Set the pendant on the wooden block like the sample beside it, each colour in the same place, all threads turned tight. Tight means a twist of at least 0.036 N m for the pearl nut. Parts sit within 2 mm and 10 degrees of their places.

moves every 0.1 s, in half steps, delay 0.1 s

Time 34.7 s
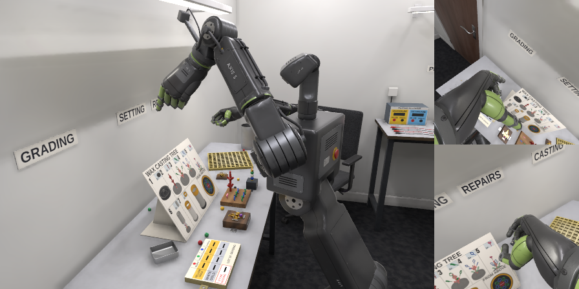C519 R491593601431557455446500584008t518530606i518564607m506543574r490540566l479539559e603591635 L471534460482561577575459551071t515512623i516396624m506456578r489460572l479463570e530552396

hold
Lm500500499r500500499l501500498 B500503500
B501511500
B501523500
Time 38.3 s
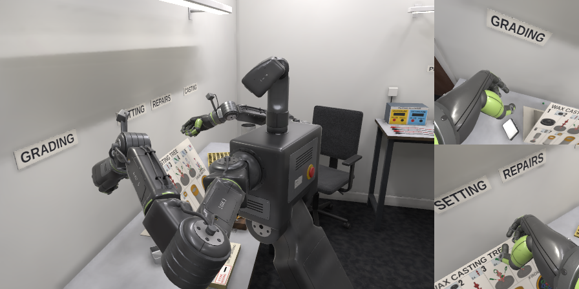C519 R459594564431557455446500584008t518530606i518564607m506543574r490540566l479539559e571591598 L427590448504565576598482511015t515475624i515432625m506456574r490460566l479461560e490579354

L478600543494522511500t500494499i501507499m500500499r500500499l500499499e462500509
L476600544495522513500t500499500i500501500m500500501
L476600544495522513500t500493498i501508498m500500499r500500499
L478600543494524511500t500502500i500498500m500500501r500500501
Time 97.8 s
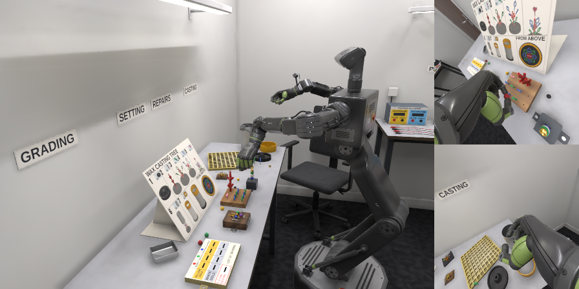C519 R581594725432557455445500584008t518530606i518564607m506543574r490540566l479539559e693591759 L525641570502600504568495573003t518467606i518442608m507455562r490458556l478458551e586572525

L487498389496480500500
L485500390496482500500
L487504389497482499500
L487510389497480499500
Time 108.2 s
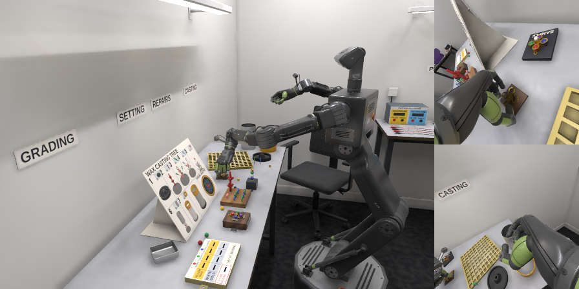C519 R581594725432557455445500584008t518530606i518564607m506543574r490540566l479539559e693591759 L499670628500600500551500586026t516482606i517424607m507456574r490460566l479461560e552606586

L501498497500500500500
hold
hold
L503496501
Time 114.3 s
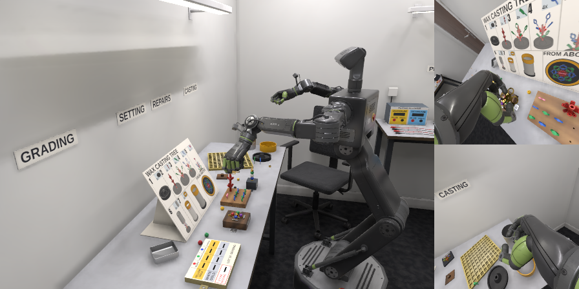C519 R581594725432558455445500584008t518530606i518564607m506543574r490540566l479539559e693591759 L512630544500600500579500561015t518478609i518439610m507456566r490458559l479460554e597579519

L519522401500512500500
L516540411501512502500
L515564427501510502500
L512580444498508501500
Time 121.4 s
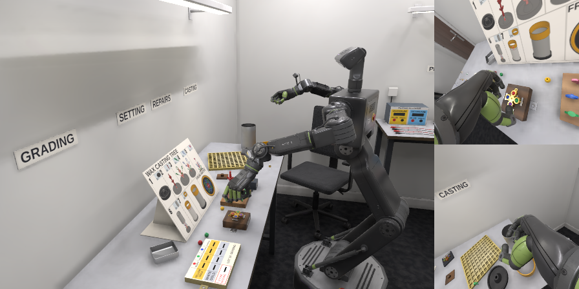C519 R582594724432558455445500584008t518530606i518564607m506543574r490540566l479539559e693591759 L514651523501600500589499546027t516482607i516423609m506456575r490460566l478461560e606579516

Lt500524515i505475514m499456547
Lt498524508i507480506m501442537
Lt500516502i505493501m501457517
Lt499508499i504497499m501477501
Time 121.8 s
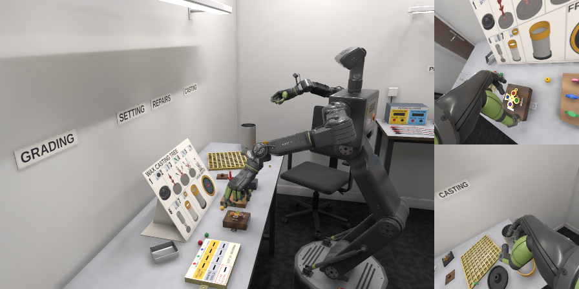C519 R582594724432558455445500584008t518530606i518564607m506543574r490540566l479539559e693591759 L514651523501600500589499546081t517504624i520397625m505420623r490460566l478461560e606579516

Li502498500m500490500
hold
hold
hold
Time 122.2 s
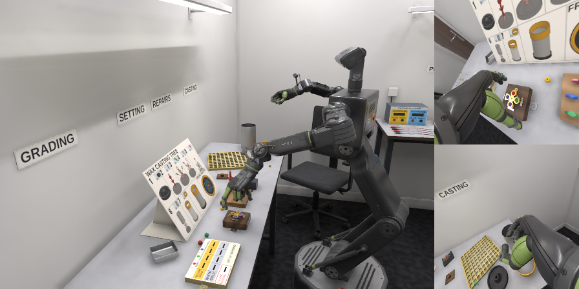C519 R582594724432558455445500584008t518530606i518564607m506543574r490540566l479539559e693591759 L514651523501600500589499546096t516512623i524394624m506395625r490460566l478461560e606579516

hold
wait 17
L503470503t500483502i500515502m500512500e512502497
L505444511e515504495
L518444540502504499500t499485501i500513501m500511500e520496495
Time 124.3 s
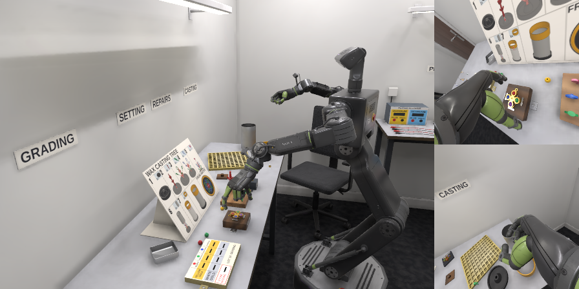C519 R581594724432558455445500584008t518530606i518564607m506543574r490540566l479539559e693591759 L514647523501600500589499546088t516504624i524402626m506400626r490460566l478461560e608579515

L531458572502506499500t499489500i500509500m500511500e518490496
L540478592500508500500t500489500i500509500m500511500e510498498
L541488598500508500500t500487500i500509500m500512500
L542496602500506500500t500489500i500509500m500512500
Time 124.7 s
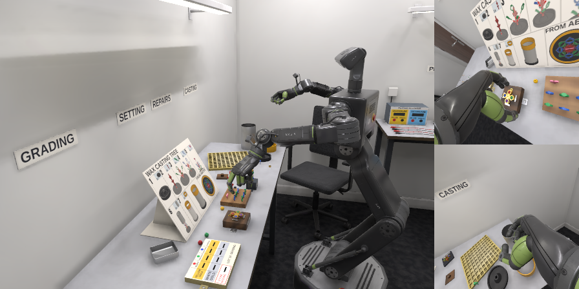C519 R582593725431557455445500584008t518530606i518564607m506543574r490540566l479539559e693590759 L521639539501600500591499542058t515488625i524416626m506414626r490460566l478461560e610578515

L542500602500506500500t500491499i500510499m501512499
L541498600500508500500t500491499i500513499m501513499
L542498602500508500500t500499499i500503499m500502499e463510510
L542498602502508499500t501489498i499506499m499505499r500500498l501500498e456514514
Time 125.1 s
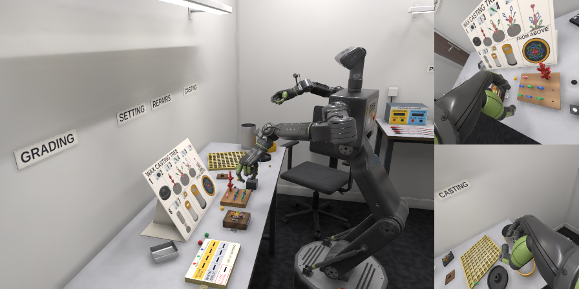C519 R581594724432558455445500584008t518530606i518564607m506543574r490540566l479539559e693591759 L529640560501600500593500537032t515476624i524429625m507429625r490460566l478461560e604579516

L542496602502508499500t500499500i500504500m500504500r499500500l501500500e445514519
L542496602500508500500t500499501i500504501m500504501
L541496600500508500500i500500501m500500501r500500501
L542500602500508500500t501488497i499505498m500505498r500500499l500500499
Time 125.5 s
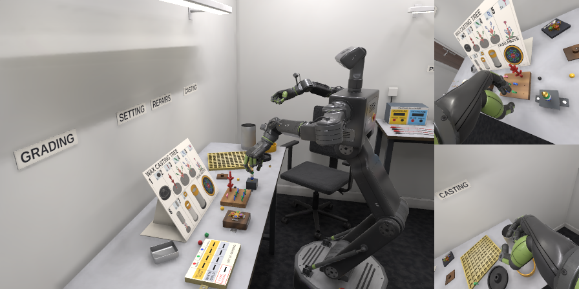C519 R582593724431557455445500584008t518530606i518564607m506543574r490540566l479539559e693590759 L537639579500600500595500532026t515473624i524432625m506433625r490460566l479461560e595581519

L542498602500506500500t500498500i500502500m500501500r501500500l500500499
L541498600500506500500t501493498i500505499m500504499r500500499
L540498602500508500500t499505502i501497501m500498501r500500501l500500501
L540498601500508500500i500498500
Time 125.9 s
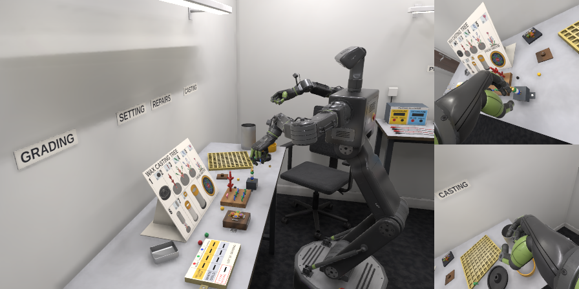C519 R581594725432558455445500584008t518530606i518564607m506543574r490540566l479539559e693591759 L547640604500600500596500527017t516468623i523436625m506435625r490460565l479461559e570585537

L543498599500508500500m500498501
L548496599500508500500e425520620
L546496600500508500500e436506629
L543498599500508500500e449484633
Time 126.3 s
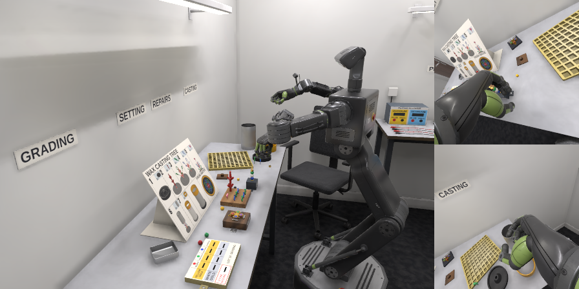C519 R581594725432558455445500584008t518530606i518564607m506543574r490540566l479539559e693591759 L556640626500600500598500521024t515472625i523433625m506433625r490460566l478461560e554589563

L544500601500508500500e460462639
Re497504499 L541506600500508500500e477454638
L541516594500508500500e492456631
L530544570e501466603
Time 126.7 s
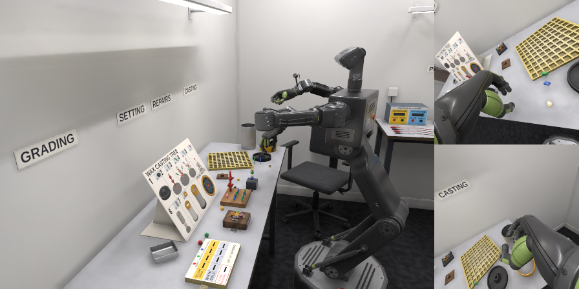C519 R582594725431557455446500584008t518530606i518564607m506543574r490540566l479539559e693591759 L564641648500600500599500516024t515472625i523433625m506433625r490460566l478461560e548581593

L519574542e506496576
L508576516503502501500e502520539
L503566503
L501538497
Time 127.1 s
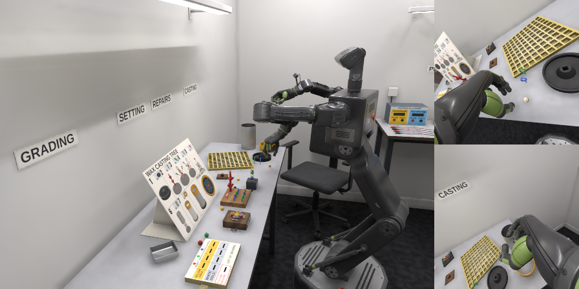C519 R582594725431557455445500584008t518530606i518564607m506543574r490540566l479539559e693591759 L568655656500600500599500514024t515472625i523433625m506433625r490460566l478461560e549583604

hold
hold
hold
hold
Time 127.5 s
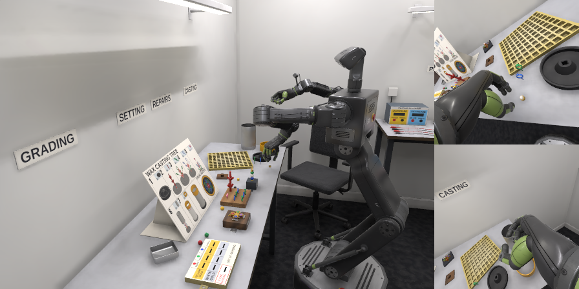C519 R582594725432557455445500584008t518530606i518564607m506543574r490540566l479539559e693591759 L568659656500600500599500514024t515472625i523433625m506433625r490460566l478461560e549584604

hold
L501498497
hold
L500500496
L499500494
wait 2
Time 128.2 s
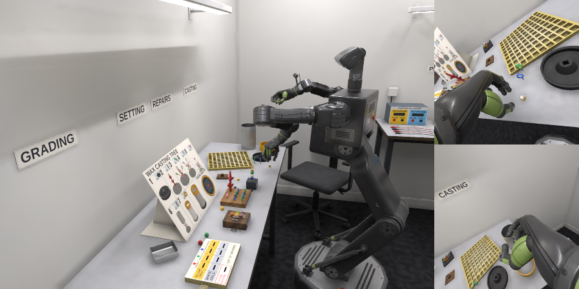C519 R582594725432557455445500584008t518530606i518564607m506543574r490540566l479539559e693591759 L568659655500600500599500514024t515472625i523433625m506433625r490460566l478461560e549585604

L503506505500490500500
L501516513500478500500
L499526518500472500500
L498532521500470500500
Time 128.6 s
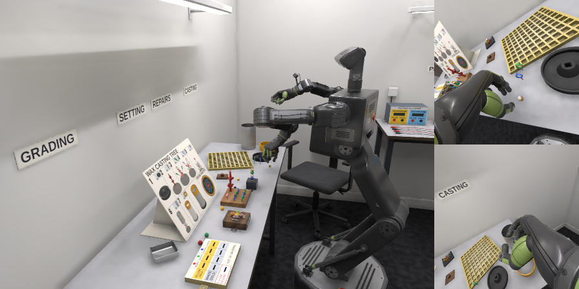C519 R582594725432557455445500584008t518530606i518564607m506543574r490540566l479539559e693591759 L568662658500600500596500527024t515472625i523433625m506433625r490460566l478461560e550589608

L501532513500478500500
L502528504501488502500e506516517
L500522500
L500514500
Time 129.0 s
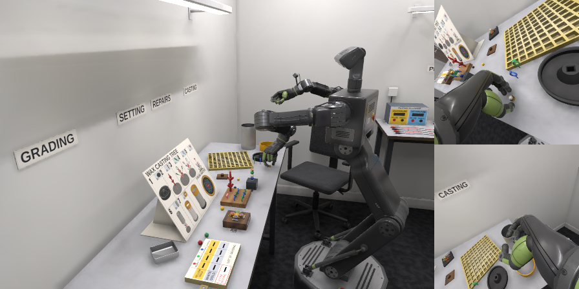C519 R582594725431557455445500584008t518530606i518564607m506543574r490540566l479539559e693591759 L568668660500600500593501537024t515472625i523433625m506433625r490460566l478461560e551593612

L501506497
hold
Lt501501500
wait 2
Lt501501500
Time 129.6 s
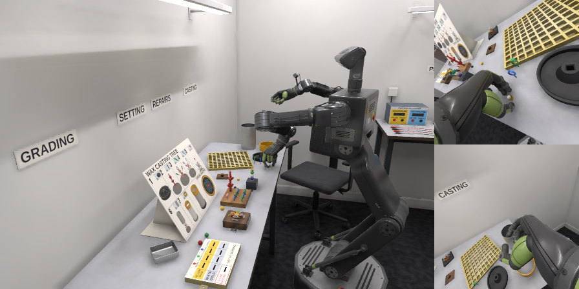C519 R582594725431557455445500584008t518530606i518564607m506543574r490540566l479539559e693591759 L567670660499600500593500537024t515472624i523433625m506433625r490460566l478461560e552593613

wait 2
L502500499
L502498499t501496500i500504500m500505500
L502498499t500496500
Lt500496500i500504500m500506500
Lt500496500i500504500m500506500
Lt500496500i500504500m500506500
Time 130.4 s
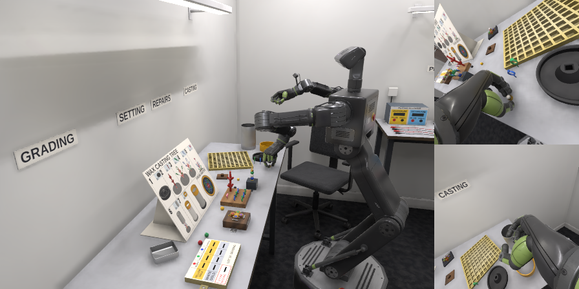C519 R582594725432557455445500584008t518530606i518564607m506543574r490540566l479539559e693591759 L568669661499600500593501537015t515469624i523438625m506439626r490460566l478461560e552594613

Lt500496500i500504500m500506500
Lt500496500i500504500m500506499
Lt499500500i500504500m500501499
Lt500499500i500501500m500501500
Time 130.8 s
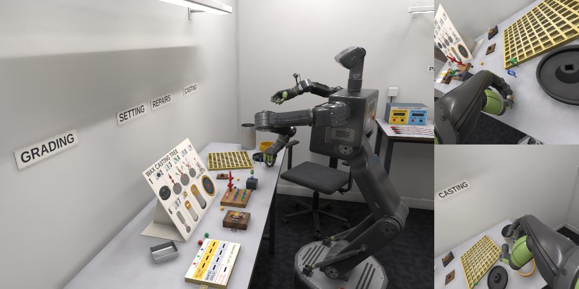C519 R582594725431557455445500584008t518530606i518564607m506543574r490540566l479539559e693591758 L568669661499600500593501537008t515466625i524441625m506445626r490460566l478461560e552594613

Lt500495498i500501499m500502499r500500498l500500498
L499498498r500500497l501500497
L499494498t501494498i499502499m500503499
L501486497t501496499i499503499r500500497l501499498
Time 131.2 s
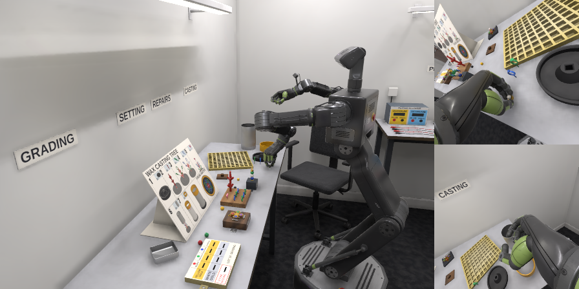C519 R582594725431557455445500584008t518530606i518564607m506543574r490540566l479539559e693591758 L568669661499600500593501537006t515465624i524441625m506446625r490460564l479461558e552593613

L502478499i499504499r500499498l500499498
L502472499r500499498
L501466497
L500464496500498500500
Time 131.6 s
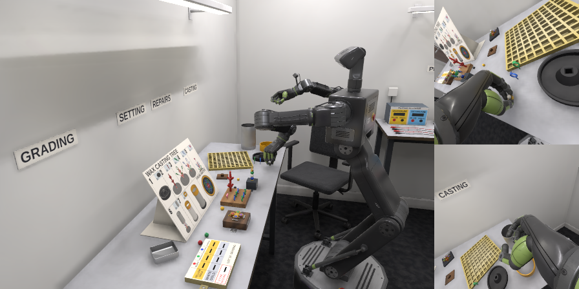C519 R582594725431557455445500584008t518530606i518564607m506543574r490540566l479539559e693591759 L568665661499600500593501537005t515465624i524442625m506447625r490459562l479460556e551591612

L499466489500490500500e497482495
L496472478502480499500e497470493
L491480447500472500500e491468471
L487486414500466500500e489482441
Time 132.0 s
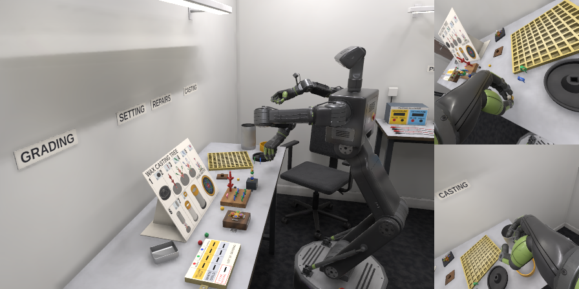C519 R582594725432557455445500584008t518530606i518564607m506543574r490540566l479539559e693591758 L567658657499600501589500546005t515465624i524442625m506447625r490459561l479460555e550585609

L484488397500466500500e486490416
L483492391499470498500e492496405
L484494393499472498500e498498400
L484494393500472500500e504498395
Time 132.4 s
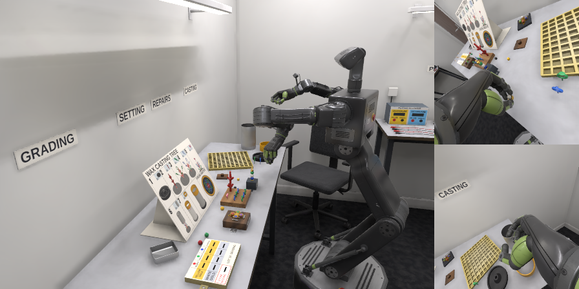C519 R582594725432557455445500584008t518530606i518564607m506543574r490540566l479539559e693591759 L563656635500600500575500566005t515465624i524442625m506447625r490459561l479460555e548584588

L483494396500468500500e513498393
L483494396498464501500e521498392
L481494396498464501500e531500391
L477494396500464500500e541500389
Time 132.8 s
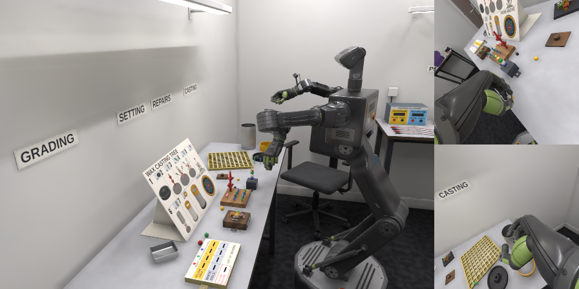C519 R582594725432557455445500584008t518530606i518564607m506543574r490540566l479539559e693591759 L559656613500600500557500582005t515465624i524442625m506447625r490459561l479460555e553583564

L473494398500462500500e549500392
L469494400498462501500e558504401
L465496399498466501500
L463494400498468501500
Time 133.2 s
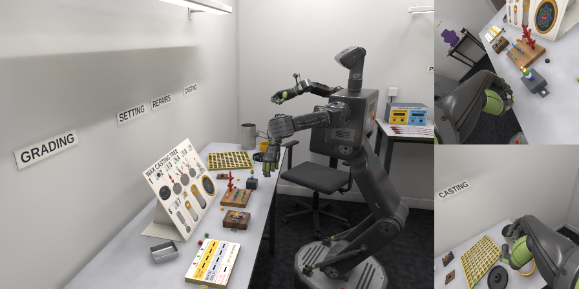C519 R582594725432557455445500584008t518530606i518564607m506543574r490540566l479539559e693591759 L553655591500600500532500595005t515465624i524442625m506447625r490459561l479460555e566584542

L460494404500468500500m500501500r500499499l500500499
L457494405500468500500
L453494407498470501500
L452494410498470501500
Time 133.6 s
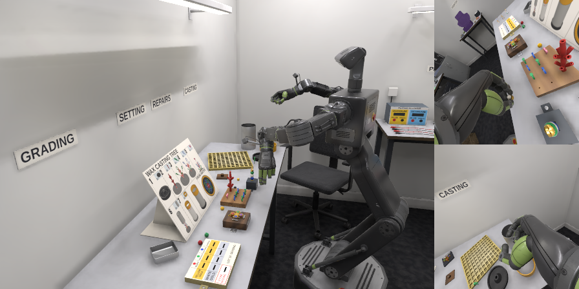C519 R582594725432557455445500584008t518530606i518564607m506543574r490540566l479539559e693591759 L543654569500600501508499600005t515465624i524442625m506447626r490458561l478460555e578585530

L450494411498470501500
L449494409499470503500
L451494408499472503500
L451494408498476501500
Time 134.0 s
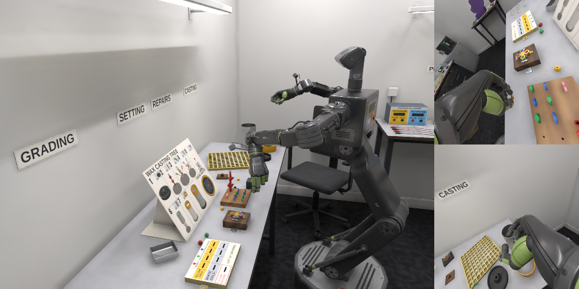C519 R581594725432557455445500584008t518530606i518564607m506543574r490540566l479539559e693591758 L532653550500600500486500599005t515465624i524442625m506447626r490458560l478460555e583585526

L451494408498478501500e499504503
L450494411499478503500e491504509
L453494416499476503500
L460496428498474501500
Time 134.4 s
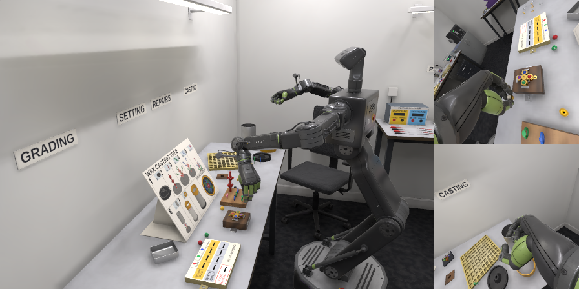C519 R581594724432558455445500584008t518530606i518564607m506543574r490540566l479539559e693591759 L521653529500600501469500595005t515465624i524442625m506447626r490458560l478460555e581586528

L474502453498476501500
L487506477498482501500
L496504491498490501500
L502498499499496503500
